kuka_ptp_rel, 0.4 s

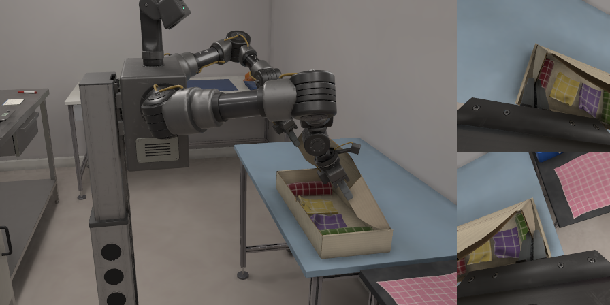R joints 107 35 -121 115 -57 -27 -8, 588 -252 202, 53 0 -85, -10 -99 -6, 2. L joints 107 33 -122 114 -57 -27 -7, 589 239 200, 52 0 -85, 10 -99 6, 2. Torso joints 788. Base. Camera 32 -1397 776, 16 93 -34, 98 -17 -1

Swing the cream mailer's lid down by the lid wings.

R: PTP_REL {A1 -2.96, A2 0.67, A3 -1.22, A4 4.30, A5 1.45, A6 -10.18, A7 1.94}
R: GRIP(4.4)
L: PTP_REL {A1 -3.00, A2 0.49, A3 -1.39, A4 4.39, A5 1.30, A6 -10.80, A7 2.12}
L: GRIP(4.3)
